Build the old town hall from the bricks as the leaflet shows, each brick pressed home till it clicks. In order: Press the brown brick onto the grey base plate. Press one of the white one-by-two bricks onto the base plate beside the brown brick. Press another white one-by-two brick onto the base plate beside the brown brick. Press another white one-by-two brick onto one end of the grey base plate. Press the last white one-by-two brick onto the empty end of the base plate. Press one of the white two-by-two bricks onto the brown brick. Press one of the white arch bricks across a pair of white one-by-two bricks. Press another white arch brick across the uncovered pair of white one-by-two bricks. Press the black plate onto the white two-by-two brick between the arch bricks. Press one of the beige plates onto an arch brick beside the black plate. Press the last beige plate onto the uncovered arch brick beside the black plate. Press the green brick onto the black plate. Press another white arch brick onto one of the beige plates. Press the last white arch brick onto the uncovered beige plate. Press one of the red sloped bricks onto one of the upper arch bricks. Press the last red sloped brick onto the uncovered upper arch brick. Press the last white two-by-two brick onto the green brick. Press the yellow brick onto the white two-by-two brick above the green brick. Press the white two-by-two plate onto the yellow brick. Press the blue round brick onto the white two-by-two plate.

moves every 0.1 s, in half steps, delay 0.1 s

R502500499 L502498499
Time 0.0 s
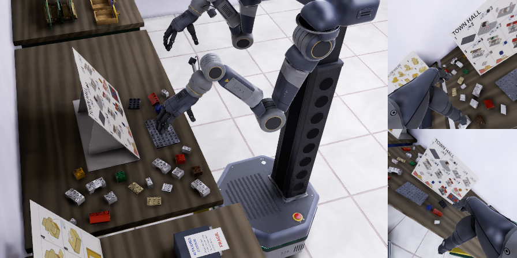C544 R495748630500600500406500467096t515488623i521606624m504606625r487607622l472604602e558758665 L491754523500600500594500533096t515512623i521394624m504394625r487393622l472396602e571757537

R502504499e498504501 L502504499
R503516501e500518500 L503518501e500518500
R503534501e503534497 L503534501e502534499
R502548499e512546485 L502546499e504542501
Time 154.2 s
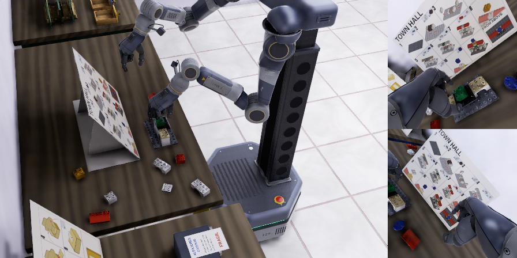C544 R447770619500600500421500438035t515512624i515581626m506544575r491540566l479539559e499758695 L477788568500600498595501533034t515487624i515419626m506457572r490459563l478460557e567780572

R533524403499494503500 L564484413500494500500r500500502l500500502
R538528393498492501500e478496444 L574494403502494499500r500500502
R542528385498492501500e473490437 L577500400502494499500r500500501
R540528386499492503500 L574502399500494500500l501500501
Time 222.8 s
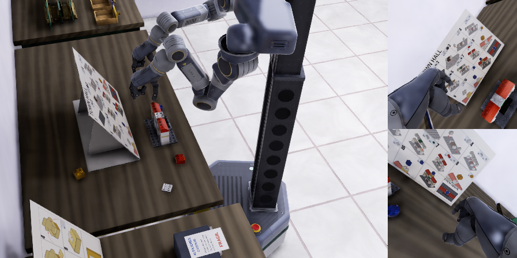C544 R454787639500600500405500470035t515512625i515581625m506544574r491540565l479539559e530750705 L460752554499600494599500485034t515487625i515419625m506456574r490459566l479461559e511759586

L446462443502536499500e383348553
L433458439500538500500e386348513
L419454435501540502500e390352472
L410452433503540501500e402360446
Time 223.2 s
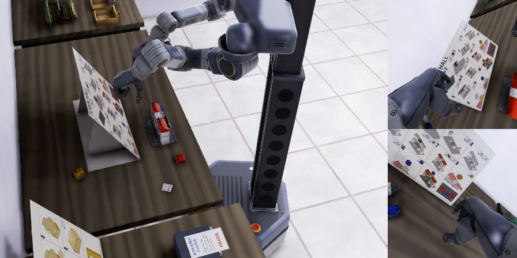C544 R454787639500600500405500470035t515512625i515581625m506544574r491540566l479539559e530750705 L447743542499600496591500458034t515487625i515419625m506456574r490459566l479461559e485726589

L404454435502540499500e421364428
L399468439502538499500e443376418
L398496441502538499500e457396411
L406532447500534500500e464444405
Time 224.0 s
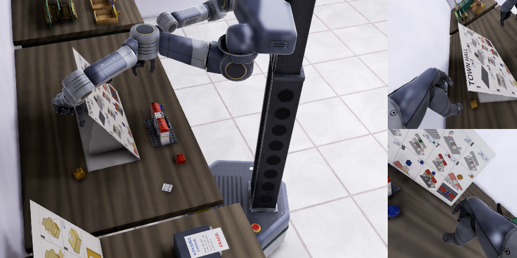C544 R454787639500600500405500470035t515512625i515581625m506544574r491540566l479539559e530751705 L409752519500600500560500420034t515487625i515419625m506456574r490459566l479461559e466704555

L484626491501506502500e499574467
L489628493501502502500
L494628496500502500500
L499616498
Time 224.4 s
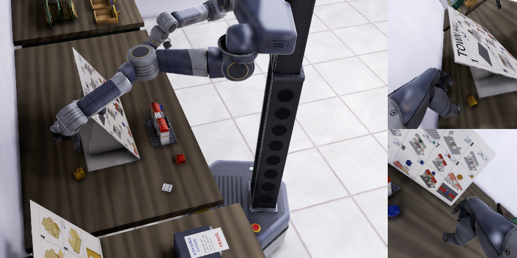C544 R454787639500600500405500470035t515512625i515581625m506544574r491540566l479539559e530751705 L405779517500600500556500417034t515487625i515419625m506456574r490459566l479461559e466719547

L502596499
L502570499
L503546501
L503524501
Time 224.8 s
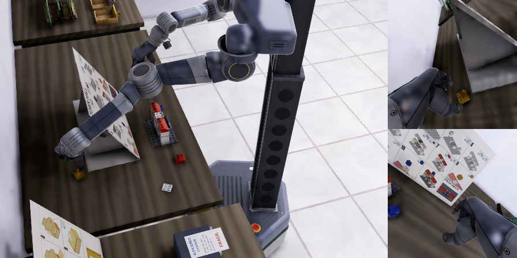C544 R454787639500600500405500470035t515512625i515581625m506544574r491540565l479539559e530750705 L404798516500600500556500417034t515487625i515419625m506456574r490459566l479461559e468728543

L502508499
hold
hold
hold
hold
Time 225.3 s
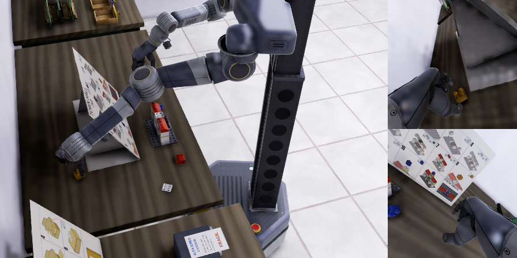C544 R454787639500600500405500470035t515512625i515581625m506544574r491540565l479539559e530750705 L404800517500600500556500417034t515487625i515419625m506456574r490459566l479461559e469728542

L503498501
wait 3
L503508501t500495500i500505500
L502520499
L502528499i500505500e501508480
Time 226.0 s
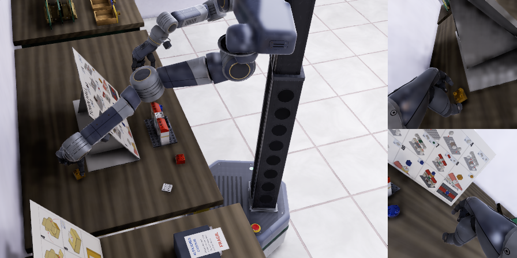C544 R454787639500600500405500470035t515512625i515581625m506544574r491540566l479539559e530750705 L404803517500600500556500417030t515484625i515423625m506456574r490459566l479461559e469729542

L502528499t500495500i500505500
L502520499i500505500
L502512499t500495500i500505500
Lt500495500i500505500
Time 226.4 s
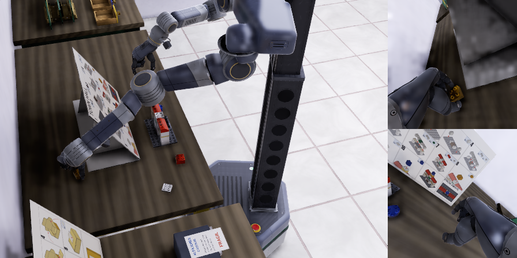C544 R454787639500600500405500470035t515512625i515581625m506544574r491540566l479539559e530750705 L404808516500600500556500417022t515479625i515428625m507456574r490459566l479461559e470731539

Lt500495500i500505500
L503498501t500495500i500505500
Lt500494500i500505500
Lt500493498i501506498
Lt501486496i502513496m500500497r500500497l500500498
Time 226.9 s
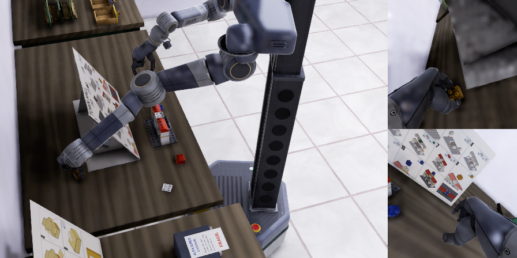C544 R454787639500600500405500470035t515512625i515581625m506544574r491540566l479539559e530750705 L404808517500600500556500417016t515475625i515432626m507456574r490459566l479461559e470731539

Lt501481494i502518494l501500497
Li502518495m500500497r500500497
Lm500500497r500500497l501499497
Li503518495m500500497r500500497e506514498
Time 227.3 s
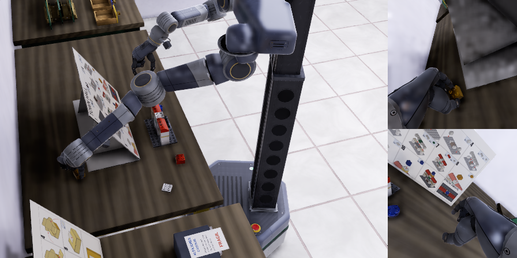C544 R454787639500600500405500470035t515512625i515581625m506544574r491540566l479539559e530750705 L404808517500600500556500417014t515474624i515433625m507456571r490459563l479461557e470731539

Lm500500497l500500498e510526498
Lm500500497r500500497l500500498e513532495
Le514532493
Lm500500497r500499497l500499498e516530490
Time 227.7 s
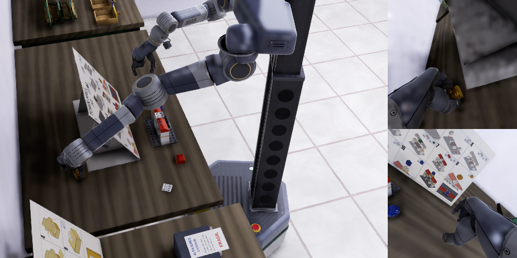C544 R454787639500600500405500470035t515512625i515581625m506544574r491540566l479539559e530750705 L404808517500600500556500417014t515474624i515433625m507456567r490460559l479461554e472737539

Le515528488
Lm500500497l500499498e514526486
Le516526486
Lm500499498r499499499l500499499e515524484
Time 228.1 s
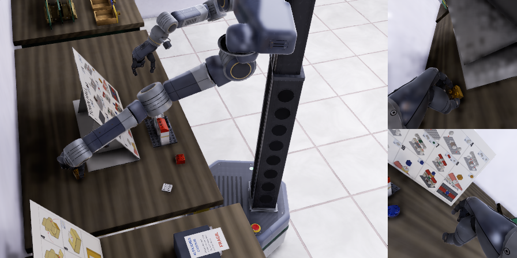C544 R454787639500600500405500470035t515512625i515581625m506544574r491540566l479539559e530750705 L404808517500600500556500417014t515474624i515433625m507456564r490459557l478459552e476743537

Le515522482
Le516520479
Le515518477
Le515516476
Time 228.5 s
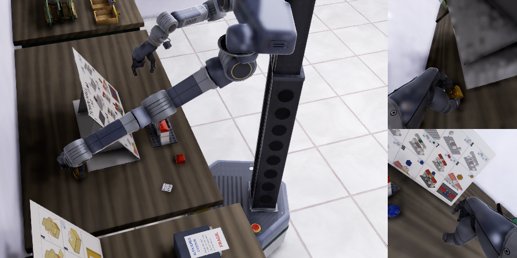C544 R454787639500600500405500470035t515512625i515581625m506544574r491540566l479539559e530750705 L404808517500600500556500417015t515474624i515433625m507455563r490458556l478459551e479748533

Le515514476
Le514512474
Le514510474
Le513508472
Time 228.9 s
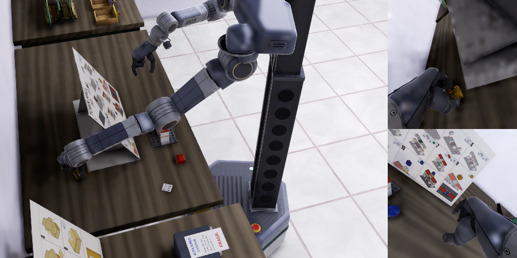C544 R454787639500600500405500470035t515512625i515581625m506544574r491540565l479539559e530750705 L404808517500600500556500417015t515474624i515433625m507455562r490458556l478459551e483751528

Le513506472
Le511502473
Le511500473
Le511500471
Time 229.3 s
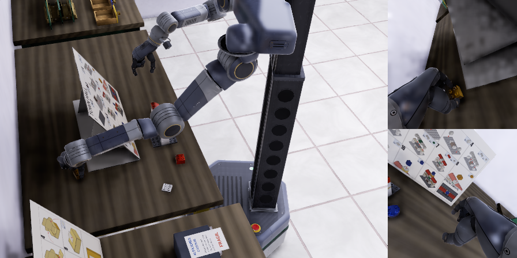C544 R454787639500600500405500470035t515512625i515581625m506544574r491540566l479539559e530750705 L404808517500600500556500417015t515474624i515433625m507455562r490458556l478459551e486753522

Le511498471
Le509496471
Le507494472
Le506492470
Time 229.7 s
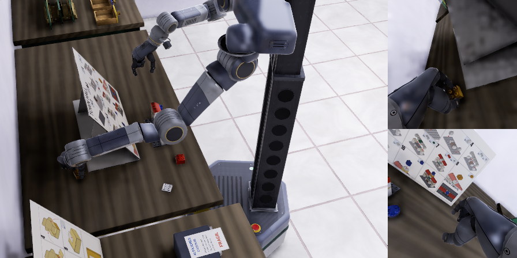C544 R454787639500600500405500470035t515512625i515581625m506544574r491540566l479539559e530750705 L404808517500600500556500417015t515474624i515433625m507455562r490458556l478459551e488753516

Le506488470
Le505486473
L502496499e504486475
L502488499e502490482
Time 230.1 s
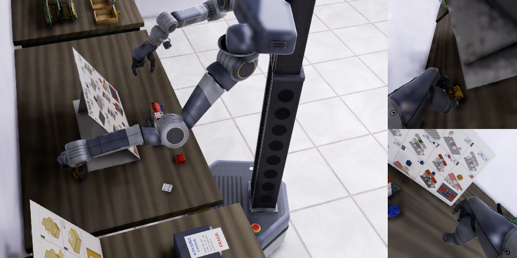C544 R454787639500600500405500470035t515512625i515581625m506544574r491540565l479539559e530750705 L404808517500600500556500417015t515474624i515433625m507455562r490458556l478459551e490750509

L503476501e502494489
L503454501
L503432501
L503408501
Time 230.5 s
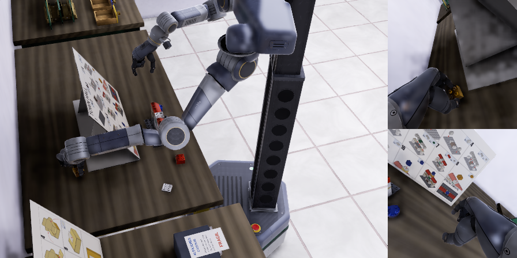C544 R454787639500600500405500470035t515512625i515581625m506544574r491540566l479539559e530750705 L404801517500600500556500417015t515474624i515433625m507455562r490458556l478459551e491749507

L505388502500498500500
L506378506
L506376506500496500500
L508374510500494500500e482458481
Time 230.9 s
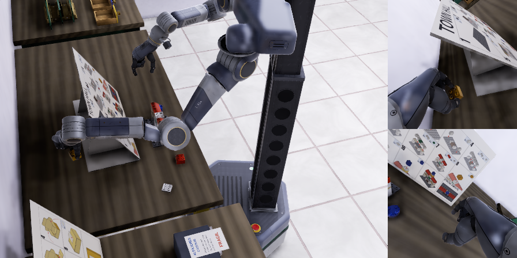C544 R454787639500600500405500470035t515512625i515581625m506544574r491540565l479539559e530750705 L405776517499600500557500418015t515474624i515433625m507455562r490458556l478459551e490744503

L509376514502492499500
L513378519502488499500
L518378526499484498500
L526386542499476498500
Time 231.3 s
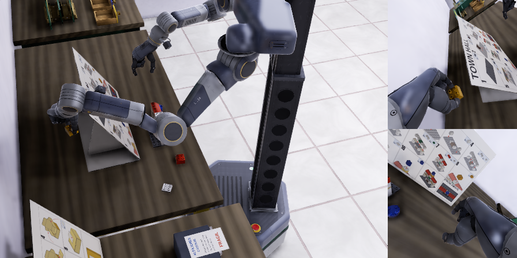C544 R454787639500600500405500470035t515512625i515581625m506544574r491540566l479539559e530750705 L407749521500600500563500423015t515474624i515433625m507455562r490458556l478459551e486735500

L535400555500466500500e494478494
L547434570500456500500e504498494
L559470581502448499500e508520504
L574488586502446499500
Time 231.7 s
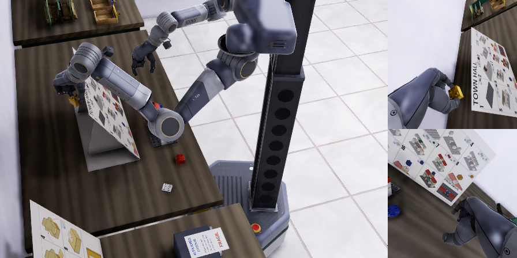C544 R454787639500600500405500470035t515512625i515581625m506544574r491540566l479539559e530750705 L415731534500600499582500443015t515474624i515433625m507455562r490458556l478459551e486735499

L586490584502446499500e500514511
L597490580502448499500e497482491
L603492573502452499500e493448475
L609494567501456497500e483420476
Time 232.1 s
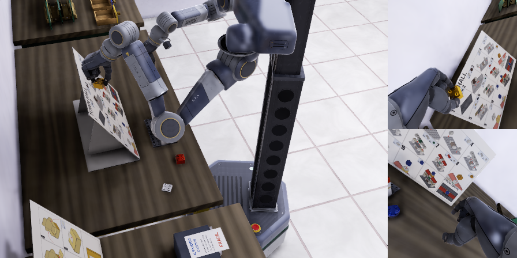C544 R454788639500600500405500470035t515512625i515581625m506544574r491540566l479539559e530750705 L434729552499600500598501480015t515474624i515433625m507455562r490458556l478459551e486732498

L610498563501460497500e474402486
L606516559499462498500e467396503
L603538554499464498500e467390516
L589566547501470497500e475396524
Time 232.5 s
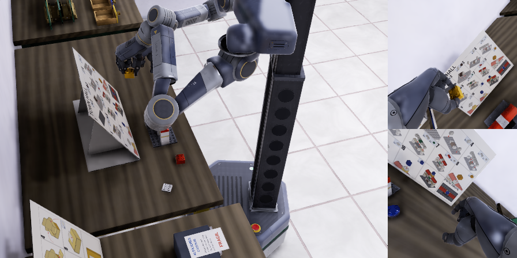C544 R454787639500600500405500470035t515512625i515581625m506544574r491540566l479539559e530750705 L457732565499600499600501510015t515474624i515433625m507455562r490458556l478459551e480710498

L572590536501474497500e476416539
L552606526501480497500e476436547
L537614519501486497500e477442549
L525618510501492497500e478476551
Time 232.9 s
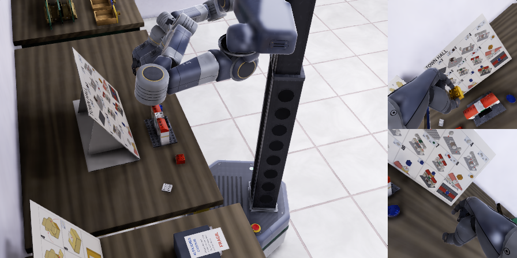C544 R454787639500600500405500470035t515512625i515581625m506544574r491540565l479539559e530750705 L471753573499600500596501527015t515474624i515433625m507455562r490458556l478459551e474694508

L517614507501494497500e476526545
L511600502e482552532
L506582500500498500500e487546522
L504556499
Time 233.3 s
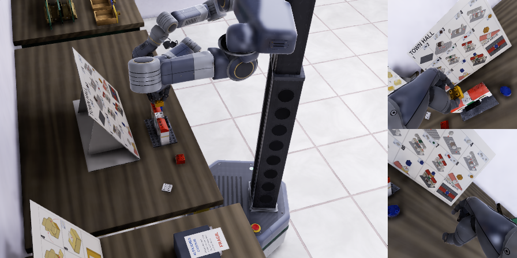C544 R454788639500600500405500470035t515512625i515581625m506544574r491540566l479539559e530750705 L474776574501600500595499530015t515474624i515433625m507455562r490458556l478459551e470702516

L504532499
L502514499
hold
hold
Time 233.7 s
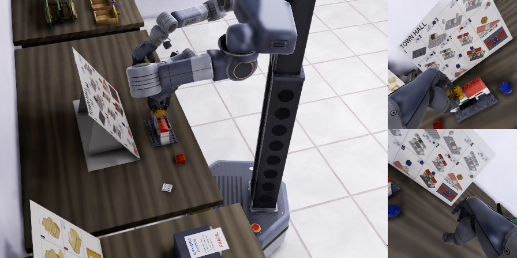C544 R454787639500600500405500470035t515512625i515581625m506544574r491540566l479539559e530750705 L474783574500600500595500531015t515474624i515433625m507455562r490458556l478459551e469705517

L501498497501502502500
hold
L502500499499502503500
L502504499
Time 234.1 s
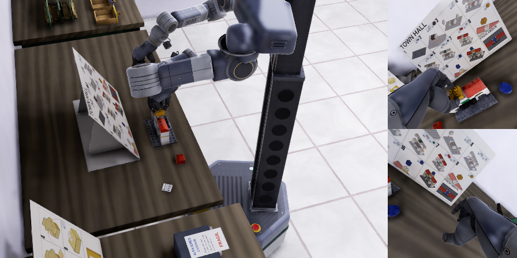C544 R454787639500600500405500470035t515512625i515581625m506544574r491540566l479539559e530750705 L474783574499600500596501529015t515474624i515433625m507455562r490458556l478459551e469705517

L502506499
L502508499
hold
hold
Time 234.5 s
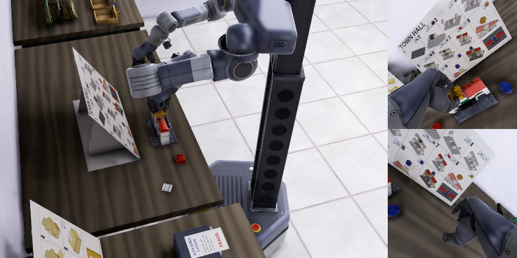C544 R454787639500600500405500470035t515512625i515581625m506544574r491540565l479539559e530750705 L474784574499600500596501529015t515473624i515433625m507455562r490458556l478459551e469706517

L502504499t502481494i503521493r500499499
L502510499t502479494i503523493
L502514499i504523492
L504518499
L503520497
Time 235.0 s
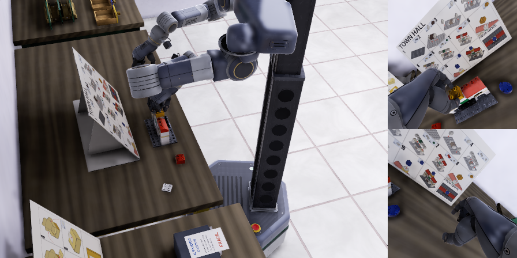C544 R454787639500600500405500470035t515512625i515581625m506544574r491540566l479539559e530750705 L474785574498600500596502529015t515474624i515433625m507455562r490457556l478459551e469707518

L502518499
L502518499t502478493i503521493
hold
hold
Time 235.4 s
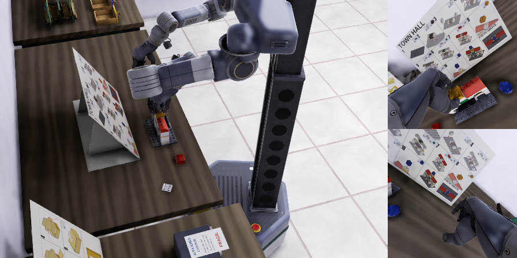C544 R454787639500600500405500470035t515512625i515581625m506544574r491540566l479539559e530750705 L474785574498600500596502529014t515473624i515433625m507455562r490457556l478459551e469707517

L504512499t501489498i502511498
L504508499t500500501i501500500
L504504499t500502500i500499500
L504500499t500503500i500498500e498494501
L504498499t500503500i500497500e498492501
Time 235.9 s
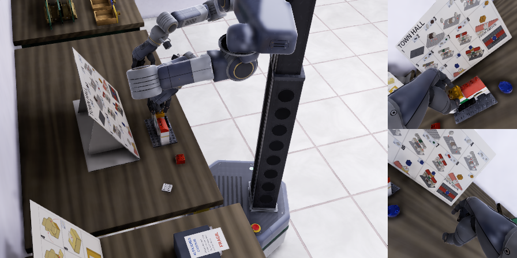C544 R454788639500600500405500470035t515512625i515581625m506544574r491540566l479539559e530751705 L474785574499600500596501529017t515475624i515431625m507455562r490457556l478459551e469707518

Lt500506500i500495500m500501503r500501502l500501502
L502498499i500494500m500501507r501503503l501503503
Li500496500m500502507r500502506l501502505
Lm500501507r500501504
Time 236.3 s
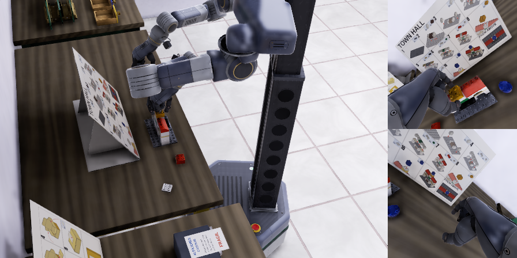C544 R454787639500600500405500470035t515512625i515581625m506544574r491540566l479539559e530751705 L474785574499600500596501529025t514481624i515426625m507456567r490459558l478461553e469707518

Lm499500505
Lr500499504l500500502
L501500497m500499502
Lr500500502l500500502
